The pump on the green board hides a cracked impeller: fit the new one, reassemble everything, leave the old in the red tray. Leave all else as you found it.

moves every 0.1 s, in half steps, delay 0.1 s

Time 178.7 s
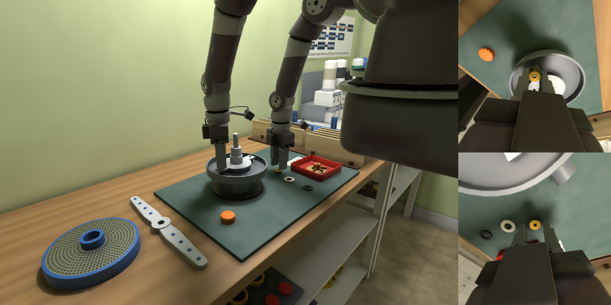C521 R541593449500600500455500589036e561472429 L492575419503600502511498599025e511464379

L500498500504584501500
L500498500504586501500
L500498500504586501500
L500498500504584501500
L500498500504584501500
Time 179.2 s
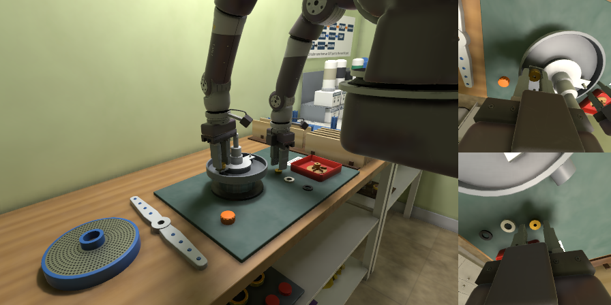C521 R541593449500600500455500589036e561472429 L491575418502600502577497564025e511464378

L500498500501584501500
L500498500501584501500
L500498500503586503500
L500498500504586501500
L501498501503584503500
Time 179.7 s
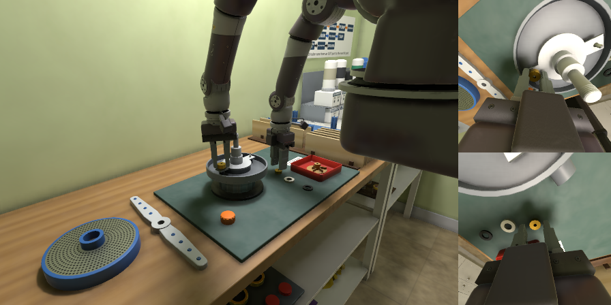C521 R541593449500600500455500589036e561472429 L491575418503600502600497493025e511464378

L501498501503584503500
L501498501503586503500
L501498499500494500500
hold
hold
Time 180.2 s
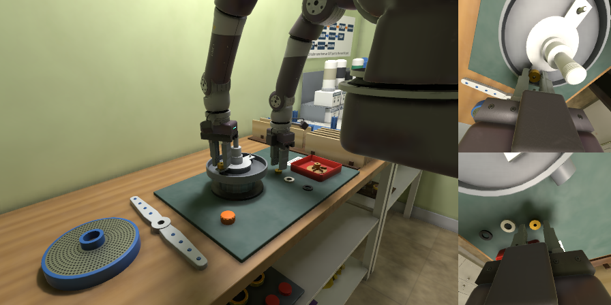C521 R541593449500600500455500589036e561472429 L491575419503600502594498466024e511464378

hold
L501498496500500500500
hold
R501512499
R501526499
R501526499
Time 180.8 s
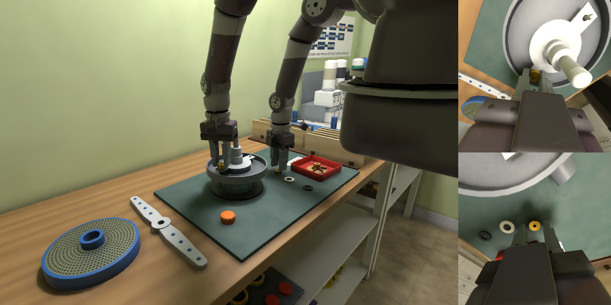C521 R541596449500600500455500589036e561475430 L491575419503600502594498467024e511464378

R500512497500500500480 L501498496500500500512
hold
L501498499
hold
hold
